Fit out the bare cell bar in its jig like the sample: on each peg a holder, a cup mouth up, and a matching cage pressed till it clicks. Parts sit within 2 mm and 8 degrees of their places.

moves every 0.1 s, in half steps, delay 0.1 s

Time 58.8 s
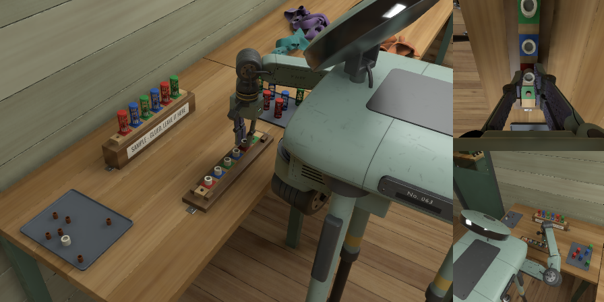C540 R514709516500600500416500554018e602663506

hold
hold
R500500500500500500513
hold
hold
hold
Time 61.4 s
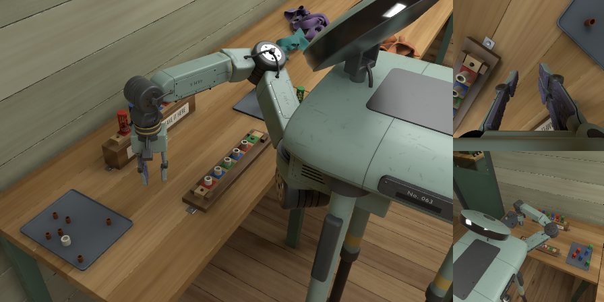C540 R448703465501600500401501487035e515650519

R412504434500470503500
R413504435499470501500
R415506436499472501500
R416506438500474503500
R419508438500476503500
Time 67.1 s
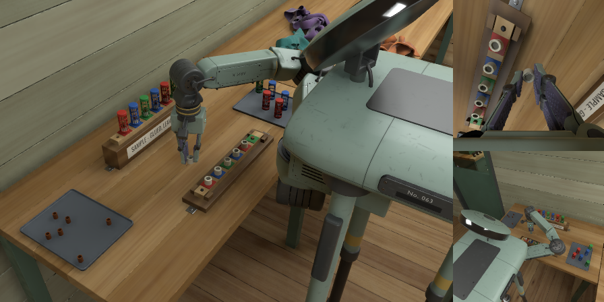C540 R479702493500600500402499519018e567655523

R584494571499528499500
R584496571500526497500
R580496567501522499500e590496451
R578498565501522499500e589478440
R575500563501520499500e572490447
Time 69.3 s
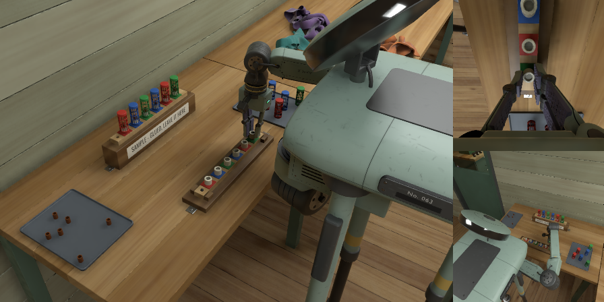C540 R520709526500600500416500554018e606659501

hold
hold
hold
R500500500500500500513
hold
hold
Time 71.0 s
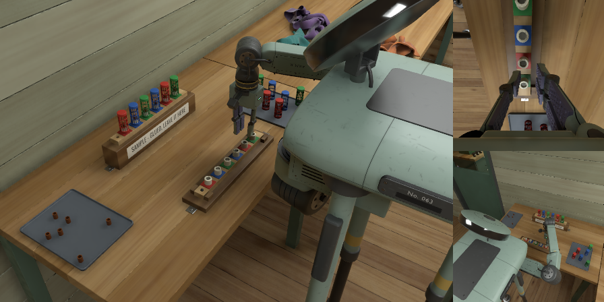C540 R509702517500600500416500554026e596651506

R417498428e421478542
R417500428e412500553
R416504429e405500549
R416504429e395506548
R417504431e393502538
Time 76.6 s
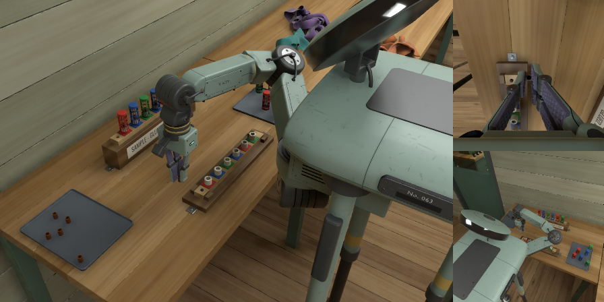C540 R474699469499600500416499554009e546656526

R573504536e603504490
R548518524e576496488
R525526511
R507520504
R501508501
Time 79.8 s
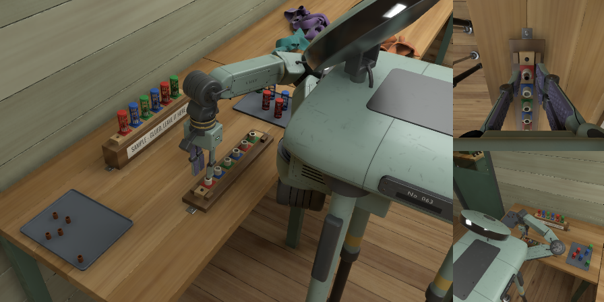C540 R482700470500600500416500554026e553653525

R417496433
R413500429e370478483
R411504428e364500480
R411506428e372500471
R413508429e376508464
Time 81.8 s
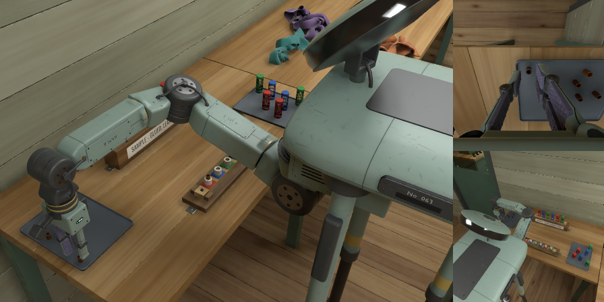C540 R414712415500600500416500554026e471655486

R500510500
R500520500
R500528500
R499526501
R500518500
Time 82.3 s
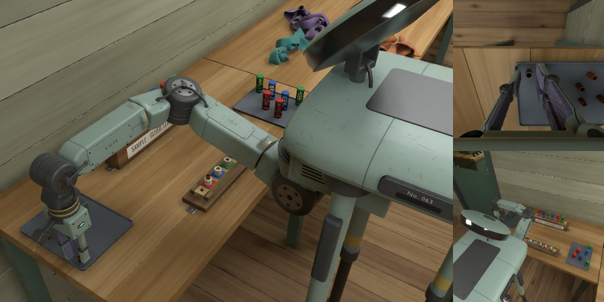C540 R414717415500600500416500554026e470657486

hold
hold
R500500500500500500481
hold
hold
hold
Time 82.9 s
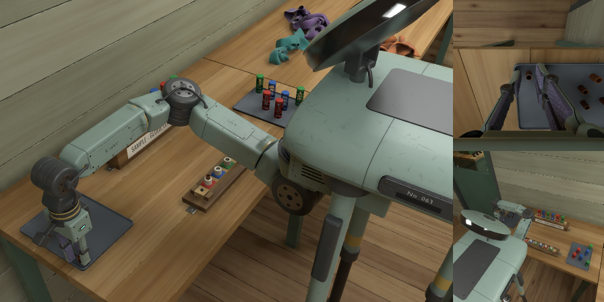C540 R414718415500600500416500554018e470658486

hold
hold
R501496501
R504484504
R512470511
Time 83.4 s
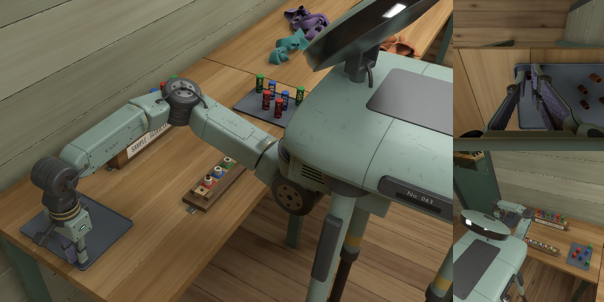C540 R414717416500600500416500554009e471657487

R531466528
R552468547
R568470562
R576474565
R582478571
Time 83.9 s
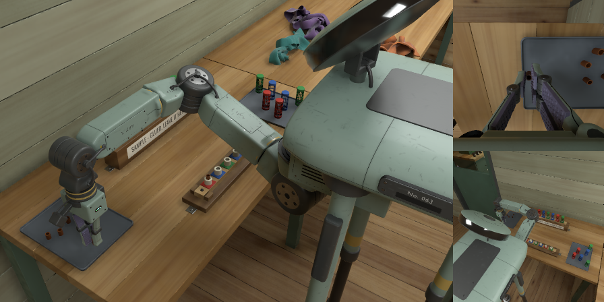C540 R426709426499600500416499554009e484652500

R582480571
R580482572
R580484572
R583486572
R583486572
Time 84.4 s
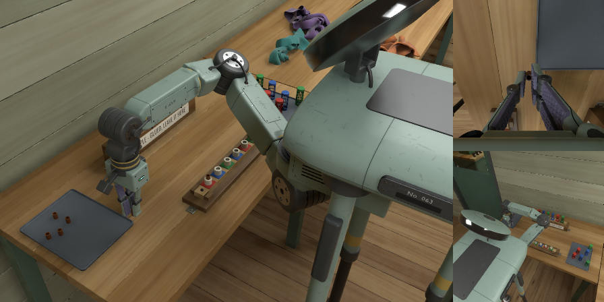C540 R447704444499600500416499554009e507651516

R582486571e599520546
R582486571
R579486571
R579488571
R579490568e618510512
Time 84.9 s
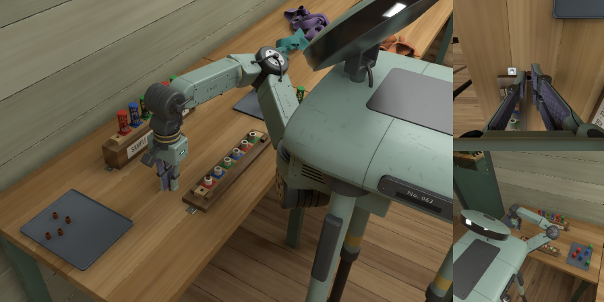C540 R468700463499600500416499554009e535657526

R577492567e626500501
R573492563e617502492
R568496562e619496481
R562502556e606502477
R555510550e595504475
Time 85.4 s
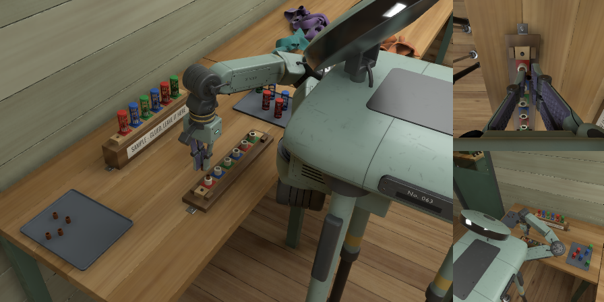C540 R488699480499600500416499554009e567658523

R536520532e567494477
R516526515e535492485
R504518504
R501506501
hold
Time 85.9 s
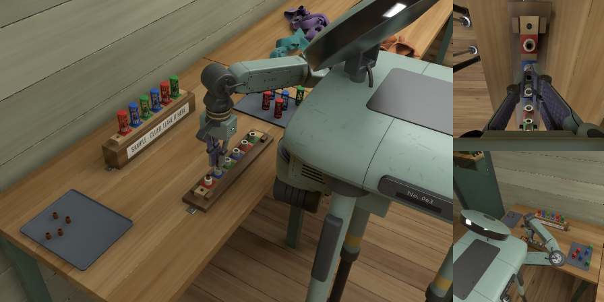C540 R494703485500600500416500554009e576657520

hold
hold
R500506500
R500510500
R500512500
R500510500
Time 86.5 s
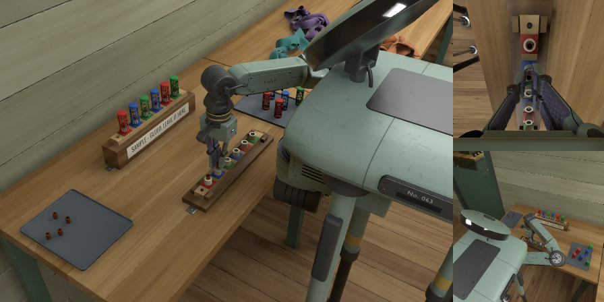C540 R494705485500600500416500554009e576658520

R500512500
R500512500
hold
hold
hold
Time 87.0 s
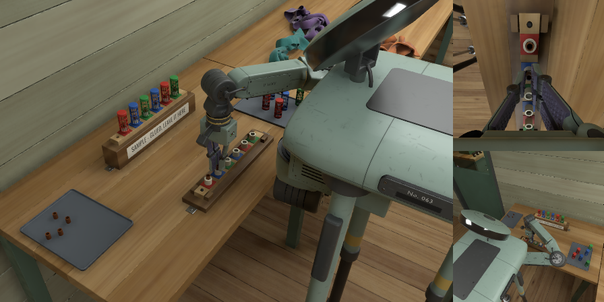C540 R494707485500600500416500554009e576659521

R500500500500500500514
hold
hold
hold
hold
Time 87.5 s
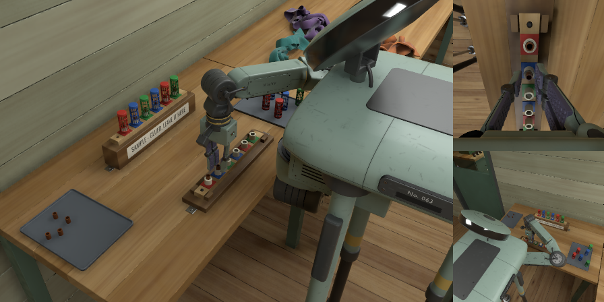C540 R494707485500600500416500554023e576659521

hold
R499490499
R499474499
R487466494500500500503
R467468483
R440480471
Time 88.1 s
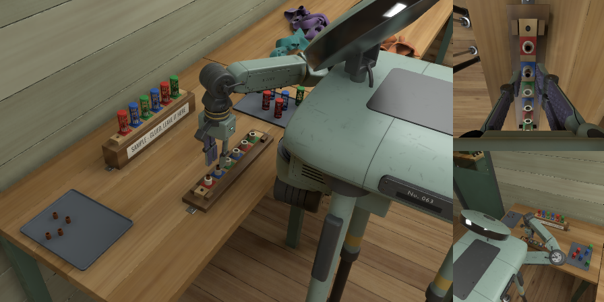C540 R491701484500600500416500554026e572655521

R419488459
R405494453
R403498450e369492511
R401502449e367504507
R400506450
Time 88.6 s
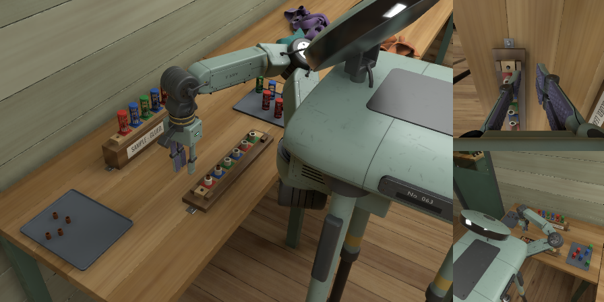C540 R468699472501600500416501554026e541648523

R400506450e376504485
R400506450e376522482
R398508449e382518472
R398508449
R403508450
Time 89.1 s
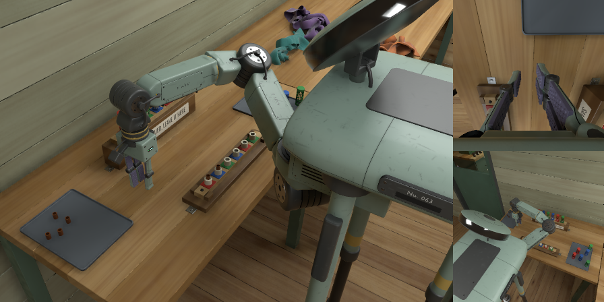C540 R442701458501600500416501554026e509650517

R400508450
R401508451
R401508451
R404510451
R408512455
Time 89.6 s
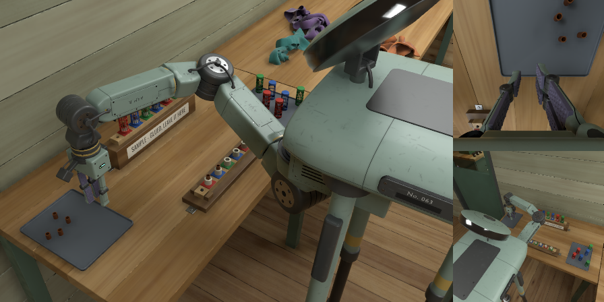C540 R416703445501600500416501554026e486651501

R410512457
R416514459
R419520459
R426524466
R443528473
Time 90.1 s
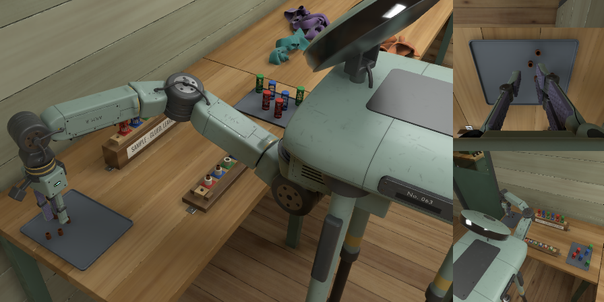C540 R394707434501600500416501554026e469656483

R467534486
R486528495
R496516502
hold
hold
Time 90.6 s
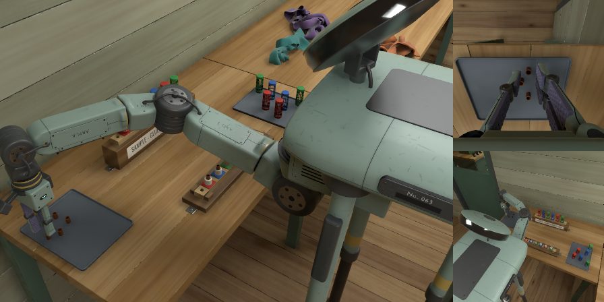C540 R390712432500600500416500554026e466659480

R500500500
R500504500
R500512500
R501522501
R501528501
R500524500
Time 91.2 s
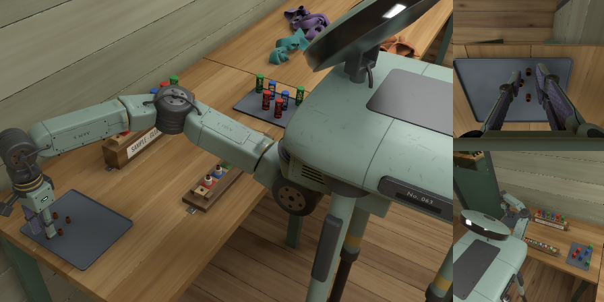C540 R390715432500600500416500554026e466660481

R500512500
hold
hold
R500500500499500499481
hold
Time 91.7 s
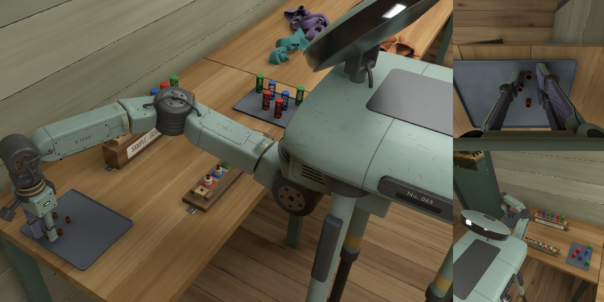C540 R390718433500600500416500554026e466661481

R500500500500500500500
hold
hold
hold
R500488500
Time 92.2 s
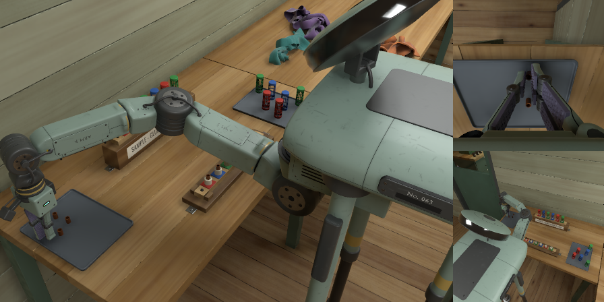C540 R390718433500600500416500554009e466661481

R503464500
R517444508
R539438522
R561446536
R579456547
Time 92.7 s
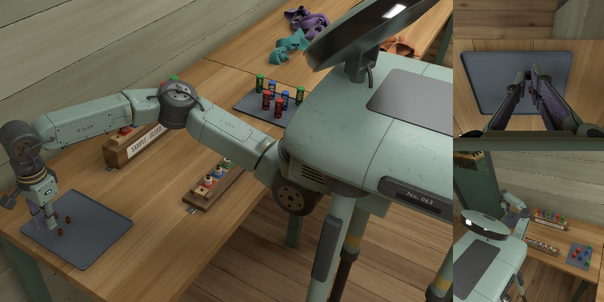C540 R395707435500600500416500554009e472654487

R591470552
R595478553
R596484554
R593488555
R595492556
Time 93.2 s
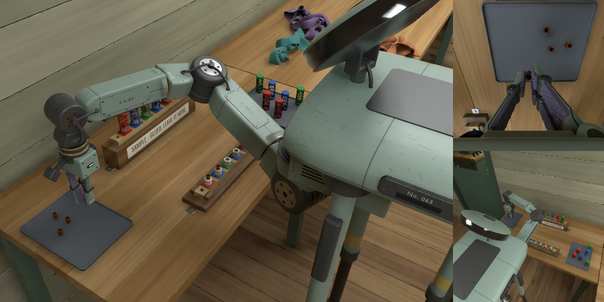C540 R419700449499600500416499554009e492649506

R598494556
R598496556
R596496554
R596496554
R596496554
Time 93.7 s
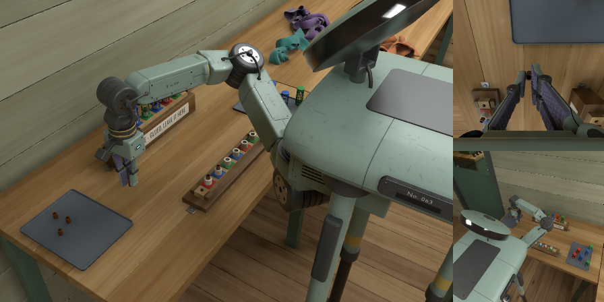C540 R444698463499600500416499554009e517649519

R598496556
R596496554
R596496554
R592498553
R591500552
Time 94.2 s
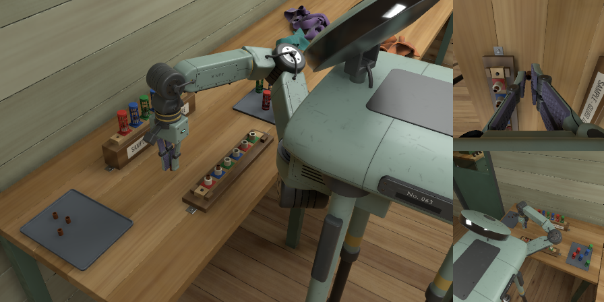C540 R469697477499600500416499554009e547655526

R588500549e616504488
R586502548e616500478
R585504549e617498468
R577508546e609502463
R570512539e594504461
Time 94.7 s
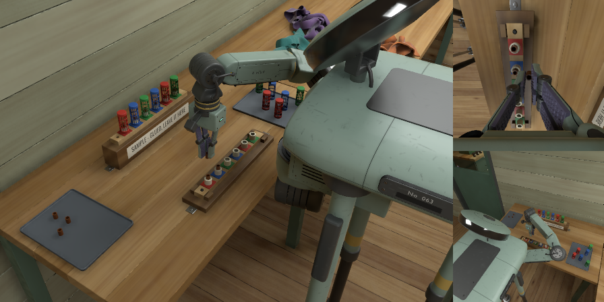C540 R491698490500600500416500554009e577656520

R552520528e573498464
R532528518e547494472
R512524508e519496488
hold
hold
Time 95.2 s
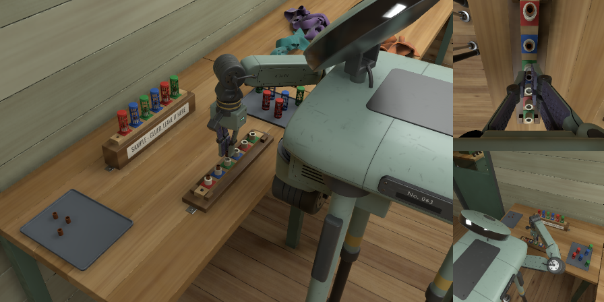C540 R501703495500600500416500554009e588657514

R500500500
hold
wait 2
R500504500
R499508501
R499510501
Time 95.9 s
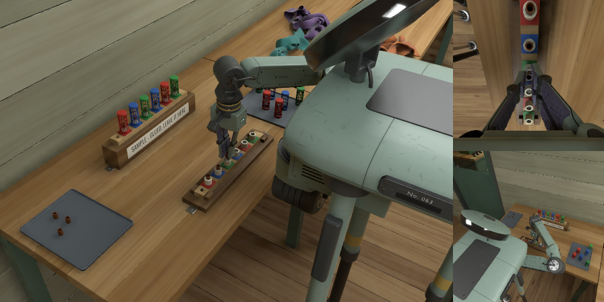C540 R501704495500600500416500554009e588657514

R500508500
R500508500
R500508500
R500510500
R500510500
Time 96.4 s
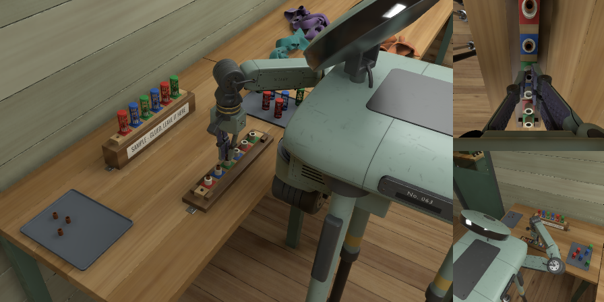C540 R501706495500600500416500554009e588658515

hold
hold
hold
hold
R500502500500500500514
hold
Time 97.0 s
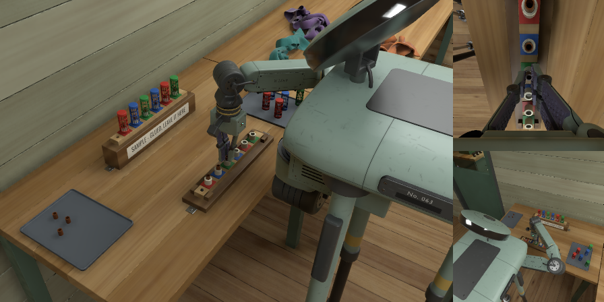C540 R501707495500600500416500554010e588658515

hold
hold
hold
hold
R499490499
R499472499
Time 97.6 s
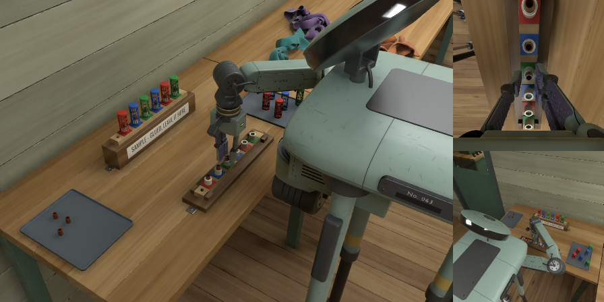C540 R501707495500600500416500554023e588658515

R488464492500500500503
R466468481
R439480466
R418488453
R407494445e381470530
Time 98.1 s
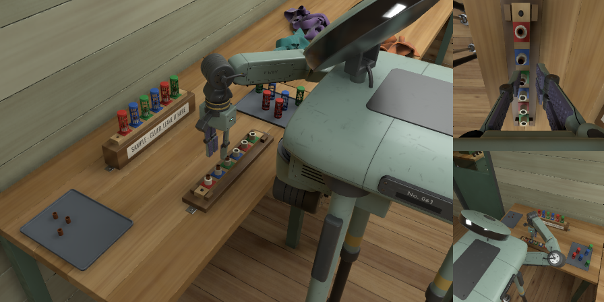C540 R489700489500600500416500554026e574650518

R401498443e367488531
R402502444e369494522
R402504444e366508517
R401506443e366510506
R401508443
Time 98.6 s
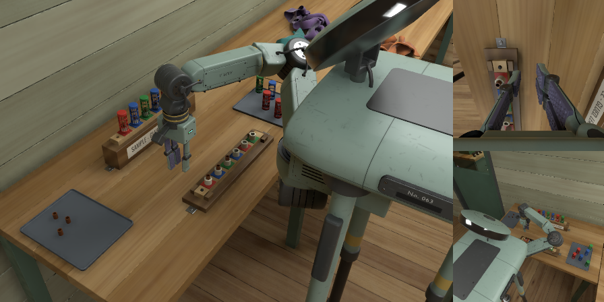C540 R464700474501600500416501554026e538648523

R401508443e377508484
R402508444e377526481
R399510444
R401508446
R402506444
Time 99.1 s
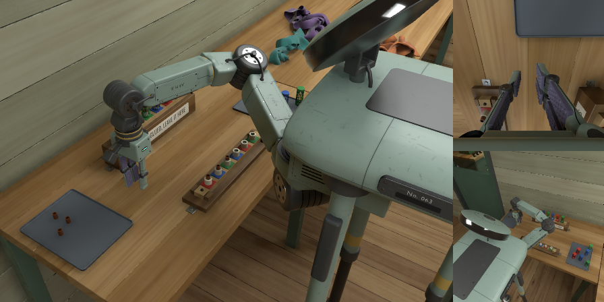C540 R438702459501600500416501554026e507650516

R404508446
R404510446
R408512450
R412514451
R414516452
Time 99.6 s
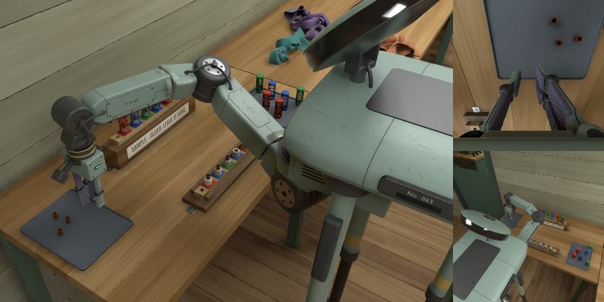C540 R414704445501600500416501554026e484652500

R417518455
R426522460
R442528469
R467536483
R486530495
